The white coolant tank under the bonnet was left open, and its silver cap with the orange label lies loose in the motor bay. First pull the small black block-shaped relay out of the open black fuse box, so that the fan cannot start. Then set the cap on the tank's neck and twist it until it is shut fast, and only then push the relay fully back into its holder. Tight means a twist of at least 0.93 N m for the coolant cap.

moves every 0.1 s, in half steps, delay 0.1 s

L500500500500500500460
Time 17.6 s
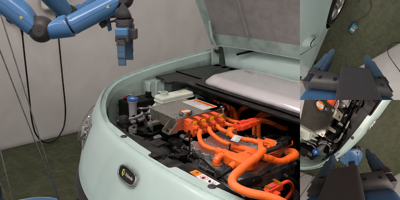C517 R479582636500600500480500402094e403548634 L454582859514597518414503551094e399550788

R505500485499504497500 L504498488501496498460
R517498462500508491500 L510496471500488496460
R524498438502512487500 L520494447497476492500
R529498425501514485500 L530492423497462487460
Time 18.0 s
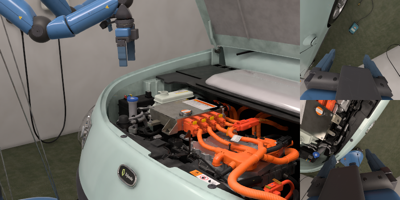C517 R482582629505600500474501403094e403549630 L456582853516597519410506542076e399553784

R530496412499516484500 L537490404496444480500
R529494403498518481500 L539490394496430473500
R526492394496518480500 L539490394491422469500
R522492388496520480500 L540490397488420465500
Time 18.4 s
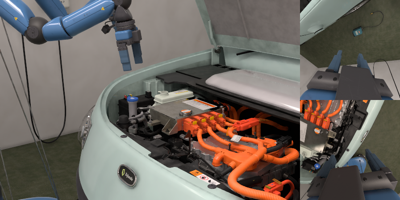C517 R488581607519598497462504408094e402548621 L465580830523594525404525493050e397562770

R521488383496522478500 L539490403485418463500
R514486377496522478500 L538490405481420462500
R506486376493520479500 L538490407479420458500
R502484376493520479500 L538492407477422457500
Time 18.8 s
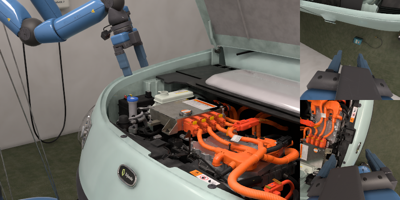C517 R491578577535593488447509416094e400548611 L474577806535589531444546431050e394567757

R496482377492520480500 L538490407474424458500
R490480381491520482500 L537490404470426456500
R486482390491518482500 L538490401467426454500
R483482400492516485500 L542490398465428453500
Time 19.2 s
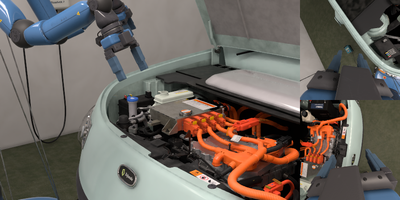C517 R489574554544587478438512423094e396548602 L481575787544583533498538408050e391570748

R481484412493516487500 L542490394466434456500
R481484426493514487500 L544488390466442461500
R487490451495508493500 L540490397470454467500
R495496479 L533492411479468476500
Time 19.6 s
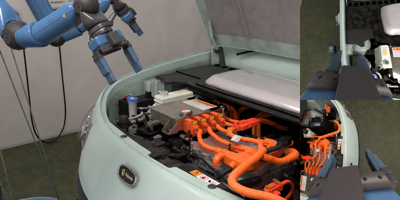C517 R485572537548582470432513428094e393548596 L490573763552578535546508412050e392571739

L525494432487482487500
L518496455
L509498478
hold
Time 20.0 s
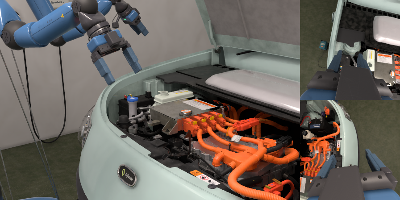C517 R485572537548582469431513428094e393548596 L494572751554577535554500416050e395570735

hold
hold
hold
L500500500
R500506500 L500506500
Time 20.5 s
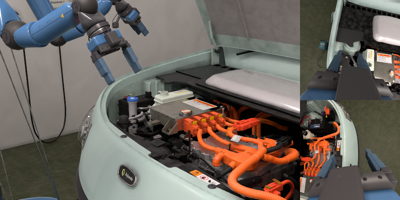C517 R485571537548582469431513428094e393548596 L494572751554577534553500415050e395570735

R500514500e497518501 L500514500e500516500
R500524500e500530500 L500524500e502528501
R500532500e500538500 L500532500e500536500
R500540500e497540501 L500540500e498540499
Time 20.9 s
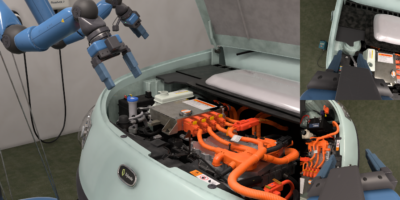C517 R485577537548582469432513428094e393554596 L494577751554577534553500415050e395575735

R500550500e496546503 L500550500e496544500
R500550500e497546501 L500550500e496544500
R500544500e497544501 L500546500e496542500
R500540500e497542501 L500542500e498540499
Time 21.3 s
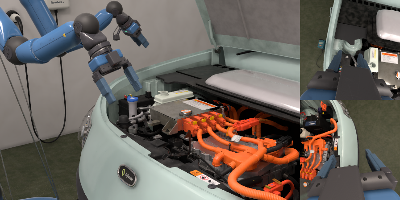C517 R485588537548582469432513428094e392563596 L494588751554577534553500415050e394585735

R500540500e497542501 L497540501e498540499
R498538499e500542500 L497536501e500540500
R498538499e500542500 L500538500e500540500
R500540500e499542502 L500540500e500540500
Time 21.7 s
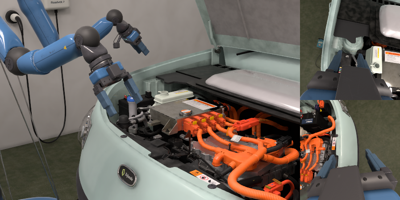C517 R485597537548582469432513428094e392573596 L494597751554577534553500415050e394594735

R500538500e499542502 L500538500e500540500
R500538500e499542502 L500540500e500540500
R500540500e499542502 L500542500e498540499
R500538500e499542502 L500538500e500540500
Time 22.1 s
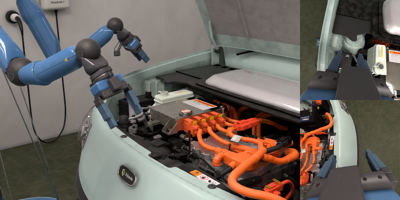C517 R485606537548582469432513428094e392582596 L494607751554577534553500415050e394603735

R499540502e499542502 L500540500e500542500
R500540500e499544502 L500542500e498542499
R500542500e497544501 L497542501e498542499
R500540500e497542501 L497540501e498542499
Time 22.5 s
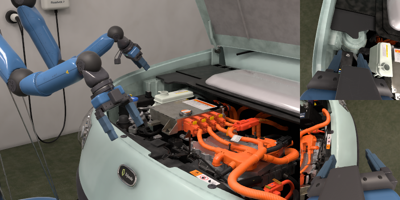C517 R485615537548582469432513428094e392591596 L494616751554577534553500415050e394612735

R500540500e499542502 L500538500e500540500
R500538500e500542500 L500538500e502540501
R500538500e500542500 L500540500e500542500
R500536500e500542500 L500536500e503540499
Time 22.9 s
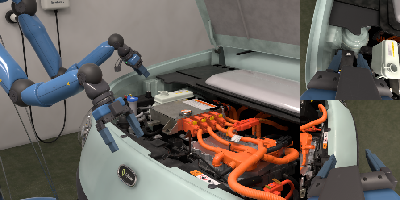C517 R485625537548582469432513428094e393600596 L494625751554577534553500415050e394622735

R500528500e500540500 L500528500e504538500
R498518499e500528500 L500518500e504526500
hold
hold
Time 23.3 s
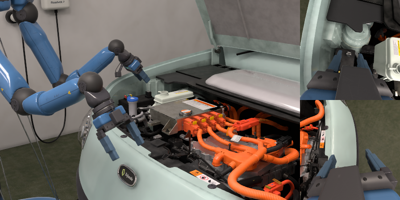C517 R485629537548582469432513428094e393606596 L494629751554577534553500415050e395627735

R499500502
hold
hold
L504522504
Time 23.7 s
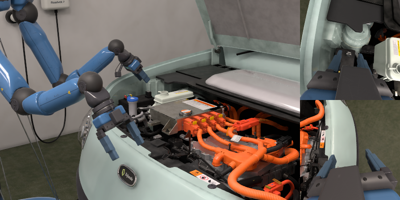C517 R485629537548582469432513428094e393606596 L494629751554577534553500415050e395627735

L512542508500498500500
L515556510
L517560511
L513552509500498500500
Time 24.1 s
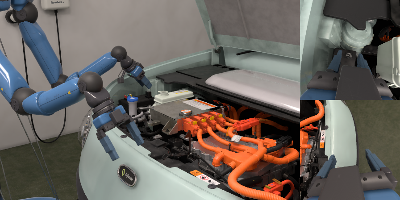C517 R485629537548582469432513428094e393606596 L497641753554577535554500416050e393628736

L508536506
L504526502
L502522501
L502512501
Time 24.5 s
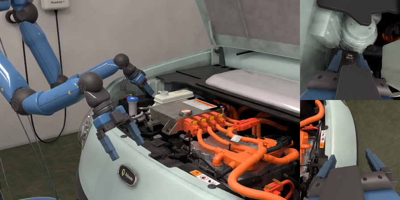C517 R485629537548582469432513428094e393606596 L499648754553577536555500416050e392628736

hold
hold
L500500500500500500460
L500500500500500500460
L500498500500500500460
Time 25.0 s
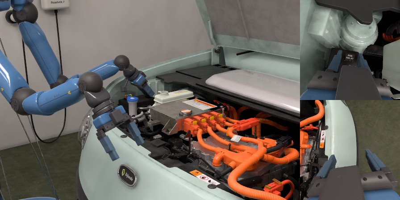C517 R485629537548582469432513428094e393606596 L499648754553577535555500416046e392628736

L500498500498500499460
L500500500498500499468
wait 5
L500498500499500497510
L500498500499500497506
hold
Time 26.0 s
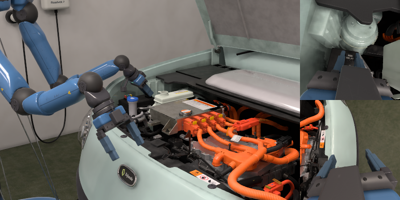C517 R485629537548582469432513428094e393606596 L499648754553577536555500416032e391628736

hold
hold
L498500499500500500500
hold
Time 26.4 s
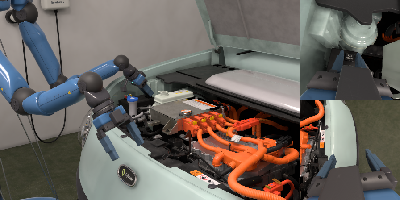C517 R485629537548582469432513428094e393606596 L499648754554576536555500417038e391628736

L500498500
L500498500500500500463
hold
hold
hold
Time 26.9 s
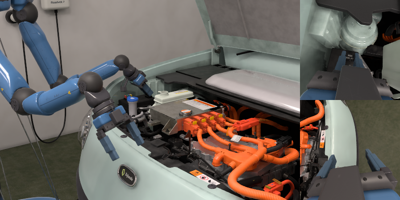C517 R485629537548582469432513428094e393606596 L499648754554576536555500417027e392628736

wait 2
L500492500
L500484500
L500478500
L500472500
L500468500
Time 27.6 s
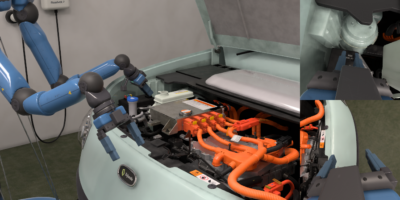C517 R485629537548582469431513428094e393606596 L499648754552578535555501416027e392628736

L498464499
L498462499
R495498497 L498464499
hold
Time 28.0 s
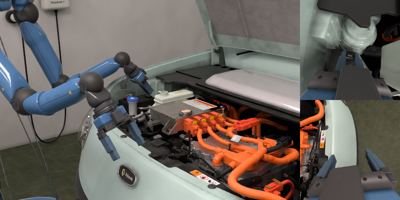C517 R485629537548582469432513428094e393605596 L499642754554576535555500417027e393627736

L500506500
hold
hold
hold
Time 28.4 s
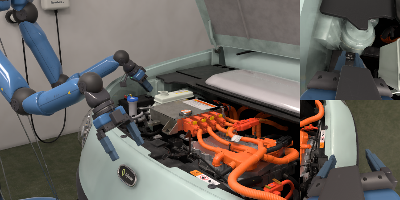C517 R485629537548582469432513428094e393606596 L499642754554576536555500417028e393628736

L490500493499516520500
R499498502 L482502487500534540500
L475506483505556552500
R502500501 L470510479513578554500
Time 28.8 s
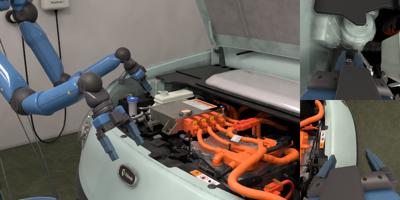C517 R485629537548582469431513428094e393606596 L496642752544586528538511408029e399625737

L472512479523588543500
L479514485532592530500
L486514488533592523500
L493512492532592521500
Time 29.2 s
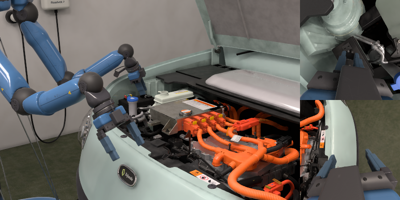C517 R485629537548582469432513428094e393606596 L491645748533592521467532411027e399625737

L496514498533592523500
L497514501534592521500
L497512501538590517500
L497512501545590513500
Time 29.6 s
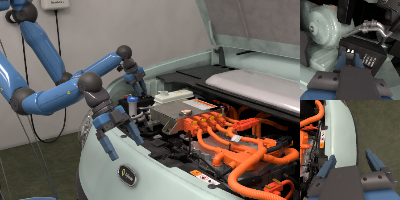C517 R485629537548582469432513428094e393606596 L490646748535591522416541464027e397626737

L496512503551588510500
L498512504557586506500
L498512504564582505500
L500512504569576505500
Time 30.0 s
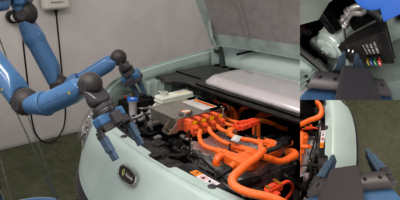C517 R485629537548582469432513428094e393606596 L490647748548582531415534540027e387630735

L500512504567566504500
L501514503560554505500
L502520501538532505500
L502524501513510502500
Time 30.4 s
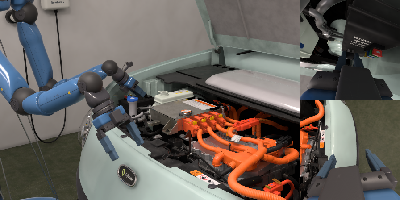C517 R485629537548582469432513428094e393606596 L490648748563566541444503583027e377633735

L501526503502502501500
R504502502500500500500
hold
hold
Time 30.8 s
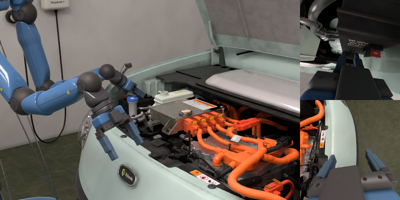C517 R484629537548582469432514428094e393606596 L490648748566562542446501584027e375633735

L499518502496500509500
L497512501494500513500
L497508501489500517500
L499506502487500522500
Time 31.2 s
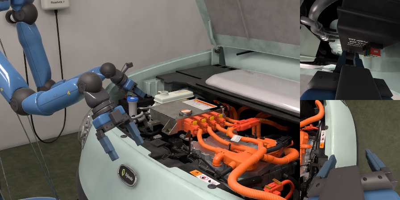C517 R485629537548582469432513428094e393606596 L490648748562568539446501584027e378632735

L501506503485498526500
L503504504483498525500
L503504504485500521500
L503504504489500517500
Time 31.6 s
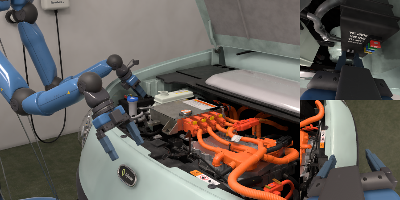C517 R485629537548582469432513428094e393606596 L490648748549581531446500584027e388630736

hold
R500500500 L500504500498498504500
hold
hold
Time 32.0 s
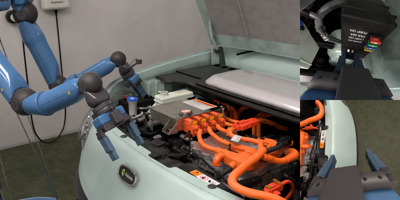C517 R485629537548582469432513428094e393606596 L491648748545584529446500584027e390629736

L499502502
L499500502498500499519
hold
hold
hold
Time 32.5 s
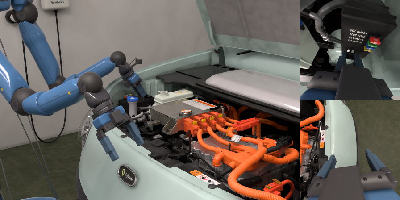C517 R485629537548582469432513428094e393606596 L490648748546584529446501584035e390629736

hold
hold
L500496500
L497478496
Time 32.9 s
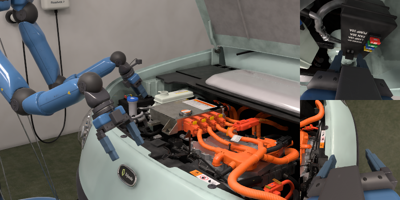C517 R485629537548582469432513428094e393606596 L491647748546584529446501584046e390629736

L496456491500498500500
L505428480496494496500
L519408467486488488537
L536404446470474479500
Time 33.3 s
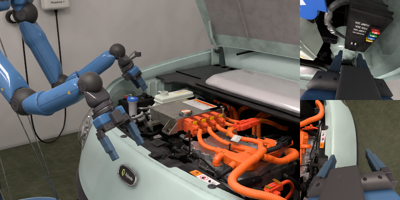C517 R485629537548582469432513428094e393606596 L492633744548584527442507581046e396626734

L548414426454462470500
L555440403438456467500
L560468389428454469500
L559486386420454476500
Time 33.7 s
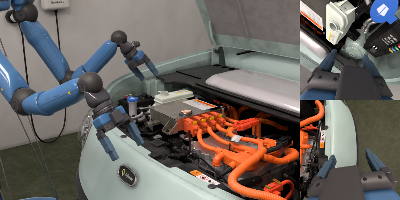C517 R485629537548582469432513428094e393606596 L504619723561579508427551546083e406621730

L555492389413454486500
L554496393411458496500
L552498392411460504500
L551498389411462516500
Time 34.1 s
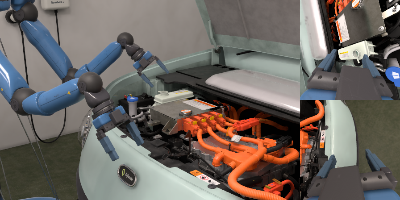C517 R485629537548582469432513428094e393606596 L515617699565573479424562479083e411617726

L553498386413466526500
L555506382419470533500
L553516381428476536500
L548524394450484529500
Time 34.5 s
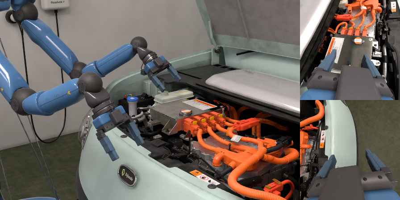C517 R485629537548582469432513428094e393606596 L527619673556566450425516436083e421608721

L541530413470490519500
L530526439487496509500
L519518462
L508508484498500499500
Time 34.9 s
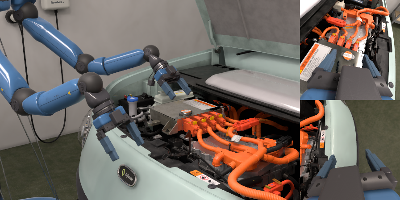C517 R485629537548582469432513428094e393606596 L534624658552564444427500432083e428599715

L502502496
hold
hold
L506514496
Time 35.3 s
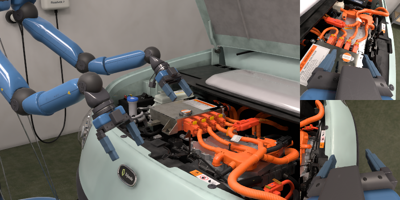C517 R485629537548582469432513428094e393606596 L534624657552564444427499432083e428598715

L514528494503498499500
L518540491
L521544488500498500500
L515540492500498500500
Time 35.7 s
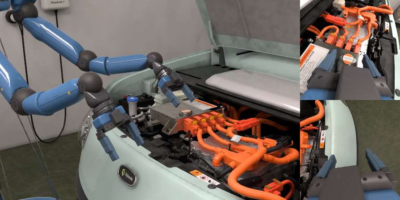C517 R485629537548582469432513428094e393606596 L538633655553564445428500431083e431594713

L506530496
L500524500
L499516502
L499510502
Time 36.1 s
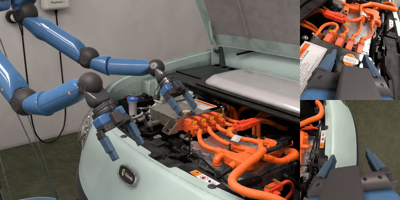C517 R485629537548582469432513428094e393606596 L539639655553564445428500430083e432592713

hold
hold
L500498500500500500460
L500498500500500500460
L500500500500500500460
